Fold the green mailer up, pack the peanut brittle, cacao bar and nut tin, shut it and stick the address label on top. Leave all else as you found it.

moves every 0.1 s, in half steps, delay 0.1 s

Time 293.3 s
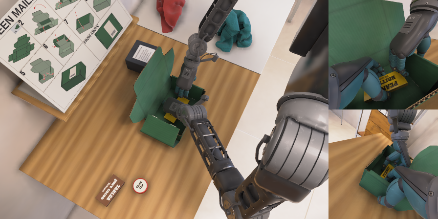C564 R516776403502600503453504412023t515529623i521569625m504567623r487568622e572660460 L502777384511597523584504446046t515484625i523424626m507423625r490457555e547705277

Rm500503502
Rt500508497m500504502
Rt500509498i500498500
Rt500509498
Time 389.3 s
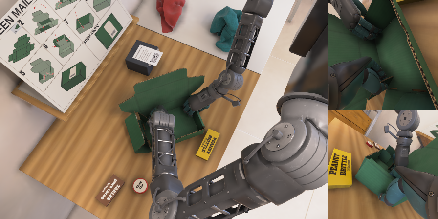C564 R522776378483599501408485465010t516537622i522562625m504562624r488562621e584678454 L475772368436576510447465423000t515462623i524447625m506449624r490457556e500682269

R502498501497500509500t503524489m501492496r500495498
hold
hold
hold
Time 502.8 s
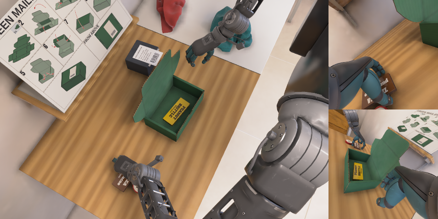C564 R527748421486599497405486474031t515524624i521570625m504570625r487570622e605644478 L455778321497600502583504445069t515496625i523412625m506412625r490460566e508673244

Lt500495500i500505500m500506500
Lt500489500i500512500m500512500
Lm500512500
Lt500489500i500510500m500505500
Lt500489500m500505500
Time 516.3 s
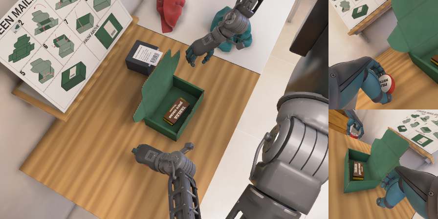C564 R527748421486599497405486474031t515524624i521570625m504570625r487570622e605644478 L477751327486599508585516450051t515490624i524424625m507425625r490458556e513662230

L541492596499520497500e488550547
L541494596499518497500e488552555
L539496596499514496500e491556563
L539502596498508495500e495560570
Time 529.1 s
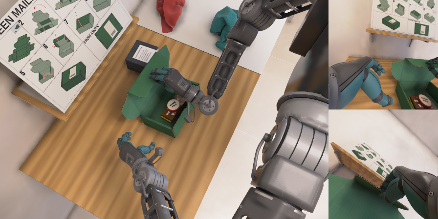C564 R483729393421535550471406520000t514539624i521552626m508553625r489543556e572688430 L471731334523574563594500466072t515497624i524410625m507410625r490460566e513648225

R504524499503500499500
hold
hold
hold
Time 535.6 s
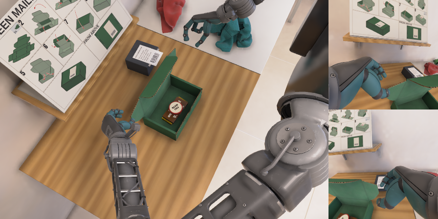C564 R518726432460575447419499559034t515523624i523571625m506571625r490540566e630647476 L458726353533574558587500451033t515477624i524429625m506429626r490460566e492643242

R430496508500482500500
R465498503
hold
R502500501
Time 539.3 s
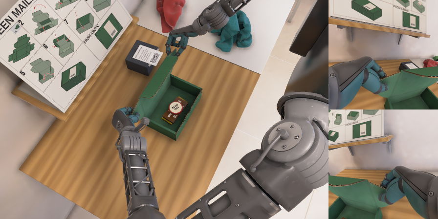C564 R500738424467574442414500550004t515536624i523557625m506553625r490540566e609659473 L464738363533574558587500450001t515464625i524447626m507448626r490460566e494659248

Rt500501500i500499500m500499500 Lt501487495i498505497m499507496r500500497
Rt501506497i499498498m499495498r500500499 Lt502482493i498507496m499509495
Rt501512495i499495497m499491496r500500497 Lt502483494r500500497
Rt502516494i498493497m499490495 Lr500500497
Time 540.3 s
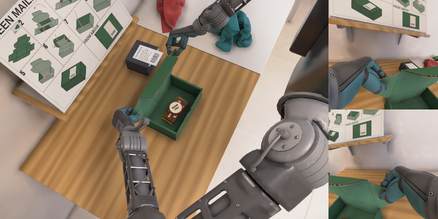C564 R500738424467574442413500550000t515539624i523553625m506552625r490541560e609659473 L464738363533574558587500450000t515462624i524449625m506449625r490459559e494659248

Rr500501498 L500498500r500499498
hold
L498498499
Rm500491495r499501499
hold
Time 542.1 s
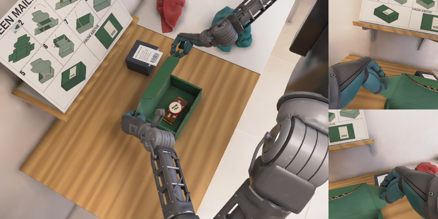C564 R503738423445574462443500582000t514539624i523551624m507554626r489542556e614671467 L466738361505575566600500492000t514461624i523449625m507447626r490457556e515679244

R507504486500524500500 L516504501501476498500m498513493
R506504483498522499500 L518504504501478498500
R506504483498520499500 L517504506500480500500
R506504481498520499500t503513495m496486492e484524480 L519504506500480500500
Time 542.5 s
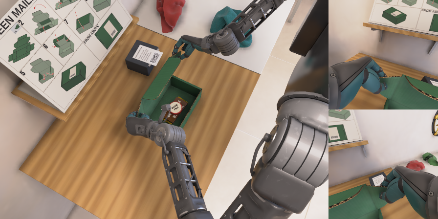C564 R504738422439575473459499591000t514540623i523552624m509554626r489543555e613676463 L468738361493575566600500509000t514461624i523449625m508446626r490457555e523685246

R507502475500526500500e476530471 L525504508501472498500t504486495i499504499m497515493
R506502470500534500500e472542459 L528502512501466498500
R506504470498534499500t506513495m503487493 L531502515501466498500
R504504470498530499500 L531502519500470500500i499505498m495515492
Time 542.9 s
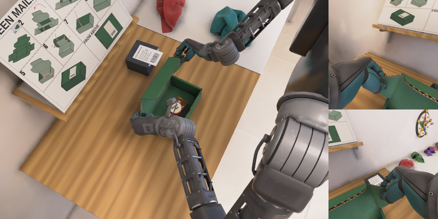C564 R505738418435574486478499597000t512540623i523552625m501553625r489543555e609682457 L470738360480575563596501529000t514460623i523449625m510446626r490457555e530692251

R500504470500526500500 L530502525500476500500e531530546
R496502469500522500500t502512496i499493497 L527502526500480500500e522526546
R491500470498518499500 L521502526500482500500
R489500469497514501500 L520504528501486498500
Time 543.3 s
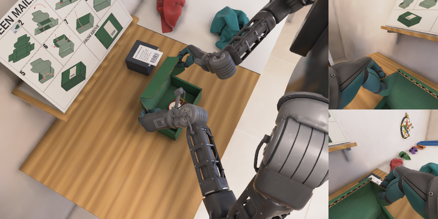C564 R506739414433575499498499600000t517539623i524555626m509552625r489543555e604689448 L475738363468575558588501548000t516461624i524447626m509449625r490457555e538699259

R488500468 L519504532i498508497m496511494
R483500469500500500500 L514502532
R486500474t497514495i498491497m497490495 L512502525i498509497m498510495
Lt497485494m502506497
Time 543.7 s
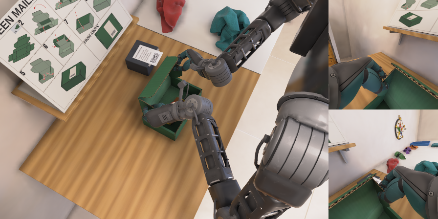C564 R505739411434575505506499600001t519538624i524557626m509553625r489543555e600693442 L477738366463575555584501555000t518462624i524444626m505450625r490457555e541702266

hold
L509502518t494487495m501508495
R491502482 L509502518504506499500
R494504479498492506500t496512495m497488494 L513504517506508502500t493488495i497514495m500510495
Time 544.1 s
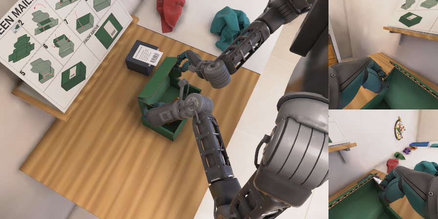C564 R504738410434575506507498600002t518539624i524558626m508553625r489543555e599693442 L478738366462575554583502556000t521460624i525441627m505449625r490457555e541702267

R498506474499490508500 L520506515507512504500
R501508471502488511500 L525510515510514508500t492488495
R504510470504488514500t498514495i498487496m499491496 L529512514511512510500
R509514467505488516500e523514482 L533516514513512513500t497486494i497516494m499510495
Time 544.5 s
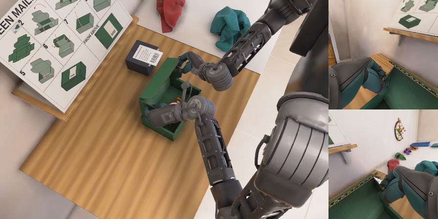C564 R505739409431572507506496600001t519540623i524560627m506553625r489543555e600694441 L479739366460572556584505554001t520460624i525440627m506448626r490457555e542702265

R512516466505490516500e526516479 L534518512514510515500
R512518466505490516500e525516475 L535520508514510515500
R510518470505490516500e527516476 L533520509513510513500
R505514474501490511500e518512483 L526516511
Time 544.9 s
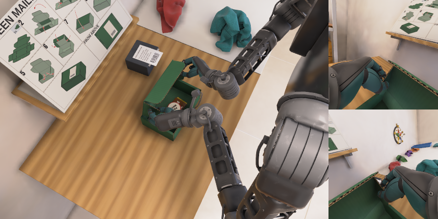C564 R508741407424564511505490599002t520542623i524562627m505554626r489543555e605697437 L482740365452564561583511554002t520459623i525438628m506446626r490457555e546701262

R497510478 L520510515504510499500
hold
hold
R497512478501492504500 L518512515504510501500
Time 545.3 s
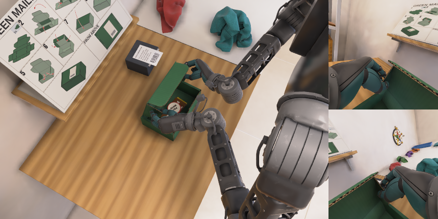C564 R510742405420559512506487599002t520542623i524563628m505555627r489543555e608698435 L484742364449558563583514555002t520459623i525437628m506446627r490457555e547701261

R502518475503492510500 L524518510508510507500
R507522473504490512500 L528524510509510510500
R505522474504490512500 L526524509509510511500
R505522474504490512500 L526524511508510509500
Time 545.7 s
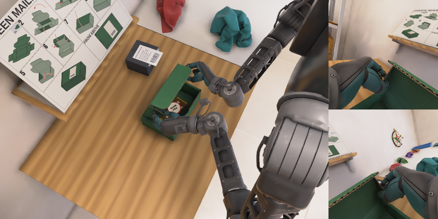C564 R511744404416553515507483598002t520542623i525563628m505555627r489543555e609699433 L486744363445552565582517555002t520459623i525437628m506446627r490457555e548701260

R502522475504490512500 L524522510506510506500
R500520477503490510500e512510477 L523522512506510506500
R499518478502488507500e527512471 L520520511506512506500
R501514485501480504500e535502495 L514514507503522503500
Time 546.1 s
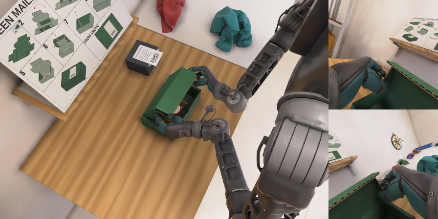C564 R514747403412545517508479597002t520542623i525564628m505555627r489543555e611701429 L488746362442545568580521556002t520459623i526437628m506446627r490457555e549701260

R498508493500472500500e533492522 L507510504501530498500
R496504492499474497500e521490524 L506506508499524496500
L508504513499516496500
hold
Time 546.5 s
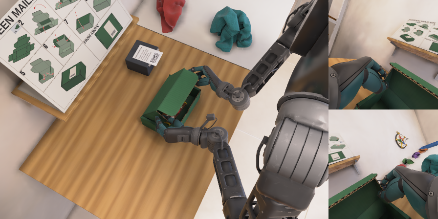C564 R515748403410542509499477597003t520542623i525564628m505556627r489543555e617700430 L488748360447541574585523548003t520460623i526437628m506446627r490457555e546699256

hold
L511506517
R494506485494484494500 L511508512499518491500
R498510489491478490500 L509510510496524488500
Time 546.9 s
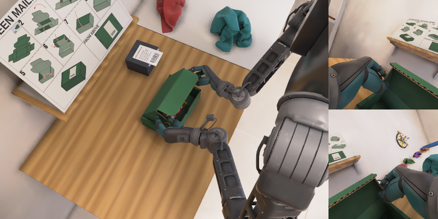C564 R515748404409542509498477597003t520542623i525564628m505556627r489543555e618700431 L488748360448541575585523547003t520460623i526437628m506445627r490457555e546698256

R501510492492480491500 L506510506496520488500
R500508494 L505510504
R498506493 L506508506t500485495i496518494
R498506493
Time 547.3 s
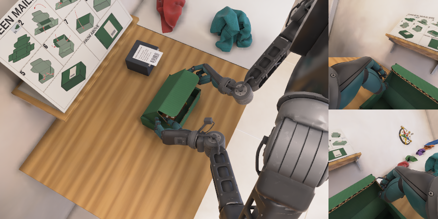C564 R516749404411545501491480598004t518541623i526563628m505556627r489543555e620698435 L488748359455545577589519541003t518460623i526438627m506445627r490457555e543696252

R498506493497492497500
hold
Rt499510496i497488496m500491495 Lt501486495i495516495
R501504496t500504499i499496499m500497499 L504506506t501487495i496515495m499512494
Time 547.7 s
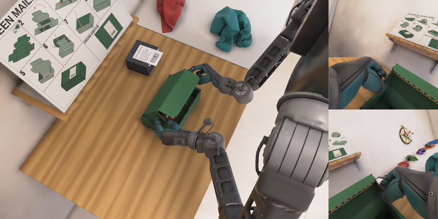C564 R516749404411545500490480598004t518540624i526563628m505556627r489543555e620698435 L488749358456545578590519540003t518460623i526439627m506445627r490457555e543696251

R503502499t500499500i500501500m500501500 L502504501t501488496i496515496
R503502499t500497500i500504500m500504500 L500504500t501489496i497514496m500511494
R504502499t499496500i500505500m499506500 Li497513496m500509495
R514502496498496495500t497486500i500510498m500514499r500498504 Li497512496m500508496
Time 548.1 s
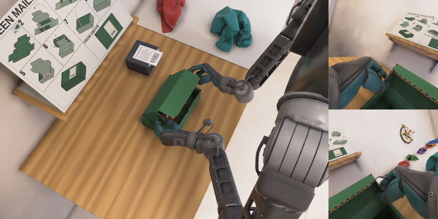C564 R516749404411545499489481598008t519538624i525564628m505556627r489543555e621698436 L487749358456545578590519539003t519461624i526440627m505447626r490457555e542695251

R526502492496498492500t496484500i499507498m500510499r501497506
R535500491495500490500t496484500i498502498m501507499r501498507 Lt499489497i497510497m500506498
R539496492493500489500t498496500i499497499m501501499r500499506
R542488506494496485500t499503500r500500505
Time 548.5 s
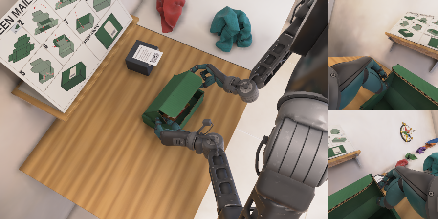C564 R521749402413550496487484598034t516522624i524573626m505569626r490541561e624696437 L488749358458546578591518538001t520461623i525442627m506448626r490457555e542695250

R545480516496494480500i500497500e531468546 Li498508497
R533472520503486478500t500504500 L501502503500502500500
R518468517510480478500
R506468513514476477500
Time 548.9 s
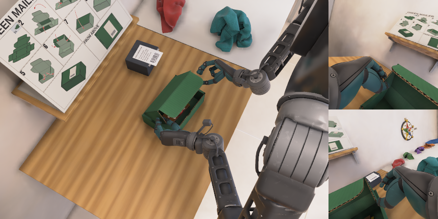C564 R530745404421561490479489597029t515525624i524569625m506568625r490540566e630690445 L488749358458546578591518538001t520461624i525443627m506448626r490457555e542695250

R501470509515474480500
R497470508517472481500
R498470506517472481500
R494470504517474481500 Lt498489496i498507498
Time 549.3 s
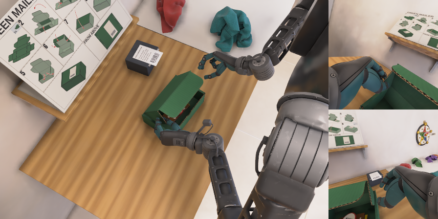C564 R531739406435574484459483590028t515525624i524568625m506568625r490541566e632683454 L488749358458546578591519538000t521461624i525443627m506448626r490457555e542695250

R493472502515474480500
R490474499515474480500
R489476496516474478500
R484478490516476478500e466486518
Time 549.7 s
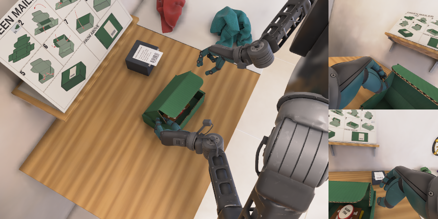C564 R530734406448583482442481579028t515526624i524568625m506568625r490541566e629677460 L488749358458546578591519538000t520461624i524442627m506448626r490457555e542695250

R480478485516476478500
R474482476516476478500
R470488471517476476500
R461492459515476475500
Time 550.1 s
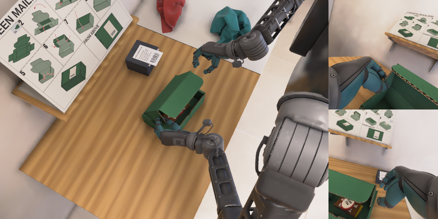C564 R527729403468594484424485563028t515526624i524568625m506568625r490541566e621676463 L488749358458546578591519538000t521461624i524442627m506448626r490457555e542695250

R454496450513476475500
R451498445513476475500e402522466 Lt497488496i499506498m500505497
R448498442515478475500t504501500e395516460 Lt497488495
R447498440515478475500t508505500e396512452
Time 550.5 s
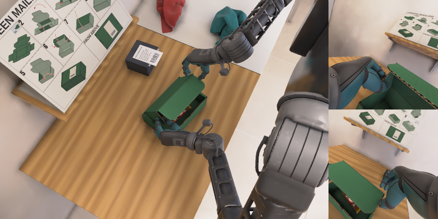C564 R520729395486598489413493549031t510522624i524568625m506568625r490541566e604681458 L487749358458546578591519538000t520460623i524442627m506448626r490457555e542695250

R448496442512480477500t513510500e405508451 Lt496490496i498512497m499507496
R464498462506488487500t517516500 L509502505
Rt520522499 Lt494493497i498518495m499507497
Rt513516499
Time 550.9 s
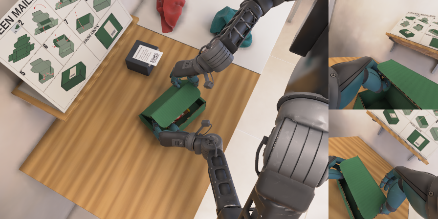C564 R510728384506600498406506533038t508515625i524568625m506568625r490541566e585682450 L487749358457546578590519539000t522457623i524438628m506448626r490457555e542695250

Rt499501500 Lt495493497i499506498m500504498
R500500500500500500500t495496501 L500500500t496491497m500504498
Lt496490496
Rt497497500 Lt496488496
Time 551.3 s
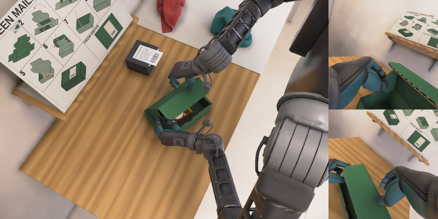C564 R509728384506600498406506534025t518528624i524568625m506568625r490541566e585682449 L488749358458546579591518537000t521459623i525443627m506449625r490457555e542695250

R501500498497508497500t498491500i500508500m500508500 Lt496489496
R499500491493518489500t499491500
R499500485491526484500
R499500485491528482500
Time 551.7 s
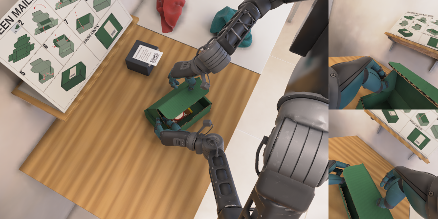C564 R509728383508600496408509537035t515522624i524572625m506572625r490541566e584683447 L488749358458546579591518537000t521459623i525442627m507448626r490457555e542695250

R500500487492528480500
R501500485492528480500
R500500487492522487500
R500502494496512494500
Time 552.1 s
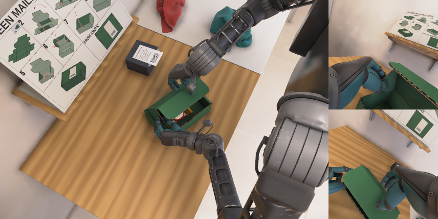C564 R510728379521597485421526556044t515517624i524576625m506576625r490541566e580687440 L488749358458546579591518537000t521458623i525442627m507448626r490457555e542695250

R501510498500504500500
R506520494504500506500
R506518494
R506510496503498503500
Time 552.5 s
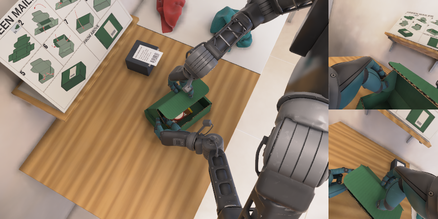C564 R510730378521596484425527560044t515517624i524577625m506576625r490541566e580688438 L488749358458546579591518537000t520459623i525443627m507448626r490457555e542695250

hold
R503504499500500500500i500499500
Rt500501500i500498500
hold
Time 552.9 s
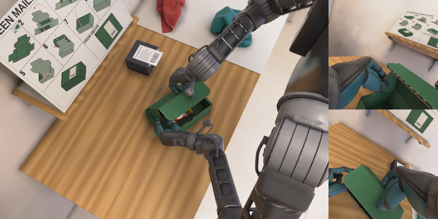C564 R510731377519597485424524560045t515517624i524577625m506576625r490541566e580689438 L488749358459546579591518537000t520458623i525443627m507448626r490457555e542695250

R503504499502500501500 Lt498495498i500503499m500503499
R503506497503500503500e497496501 Lt501500500i500499500m500501500
R504508495506500506500 Lt500502500i500498500m500498500
R506508496506500508500i500497500 Lt500504500i500495500m500496500
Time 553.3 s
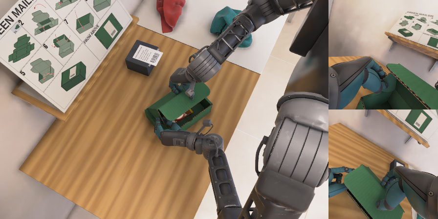C564 R510731377518597486424523561045t515517624i523577625m506576625r490541566e580688438 L488749358458546579591518537000t519460623i525443627m507448626r490457555e542695250

R506510494506500508500t500502500 L504500493t499511500i500491499m500487500r500501502
R506510494506500508500 L513502481497500497500t497515501i499488499m500484499r500502506
R506508494506500508500 L517502468494500494500t497511501i499492499r500502508e496484473
R506508496506500506500 L515500461492500493500t497505500i499497499m499494499r500502507
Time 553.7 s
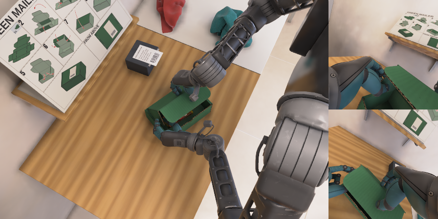C564 R511733377512599490423516562044t515517625i523575625m506576625r490541566e580689437 L488749358459546579591518537013t519466623i525436626m507440626r490457556e542694249

R506508496509500510500i501500500 L502496456490502492500t498501500i500501500m499500500r500501505
R506508494511500512500 L486492447485506489500i500501500m500501500
R507510492512498515500 L473486449483514488500
R507512492511498517500 L467484459484524490500
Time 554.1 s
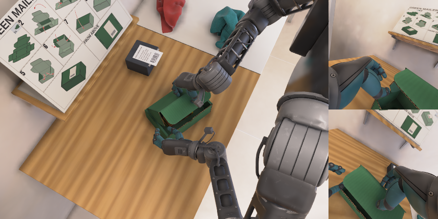C564 R512734376505600497422506563043t515518625i524575625m506576625r490541566e581690436 L489749347464556575593515534028t516474624i524431626m506431625r490460565e539687240

R507514492513500517500 L467484474488530492500
R510514491514500520500i499500500 L470484481488532492500
R510516491516500522500t501501499e497504490 L471484486488534492500
R509518492518500523500 L470486488490534492500
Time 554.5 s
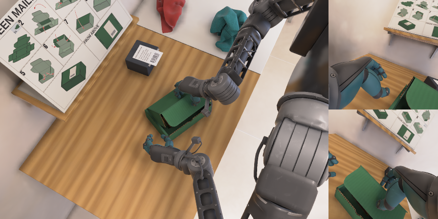C564 R513736374492600506423490562043t514518624i524576625m506576625r490541566e582691435 L483746341483565574598511513028t516474624i524431625m507431625r490460566e528675231

R506516494516500520500 L470486488490534492500
R506512496512500515500 L471486486491534490500
R503510499508500509500 L470486488491534490500
Rt502500501i500501500 L470486490490534492500
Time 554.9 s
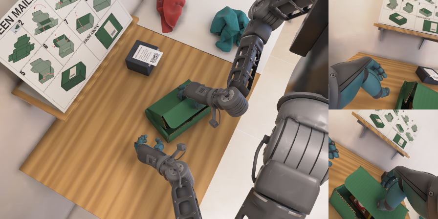C564 R514739373479596517425473561043t515519623i523576625m506576625r490541566e581692432 L478743338505571570599505487028t516474624i524431625m507431625r490460566e518663228

R499504502501498503500t502499501 L477488492491526495500
R499502502 L489494494
L499500497
Ri500499500
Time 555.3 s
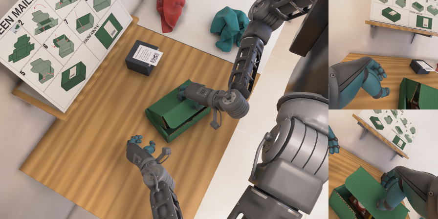C564 R514740373477596518425470560044t516517624i523577625m506576625r490541566e581692432 L474741336520575563595500470028t516474624i524431625m507431625r490460566e512655228

hold
R501506498504502506500
R504514495512502515500t499500500
R504518493516502520500t499501500
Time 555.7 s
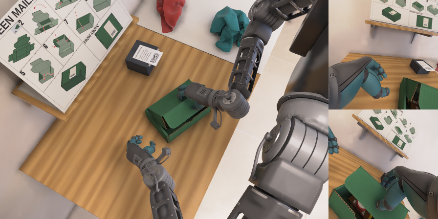C564 R514740373475595519426469560044t516517624i523576625m506576625r490541566e581692432 L474741336520575564595500470028t516474624i524431625m507431625r490460566e512655228

R504520495516500520500e513516475
R503520499514500520500e523520476
R502520501513500517500e522518478
R499520502509500511500i501500500e518514483
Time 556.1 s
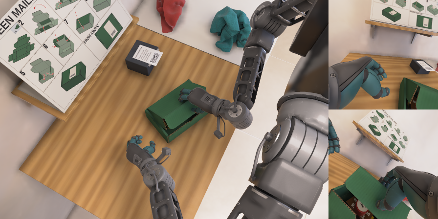C564 R514743372465589529431454556044t515517624i523576625m506576625r490541566e583695427 L474741336520575563595500470028t516474624i524431625m507431625r490460566e512655228

R497518503504500506500e517510489
R499516504502500505500e516510491
R499514502504500506500e517510489
R500512500504500506500e512508489
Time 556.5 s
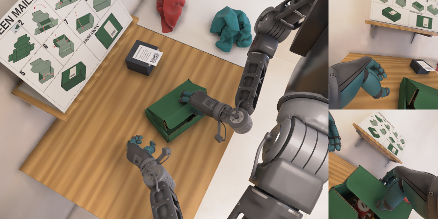C564 R514746373458584534435446554045t515517624i524577625m506576625r490541566e587698424 L474741336520575563595500470028t516474624i524431625m507431625r490460566e512655228

R501506498i499498500
hold
Rt500502500i499497500
hold
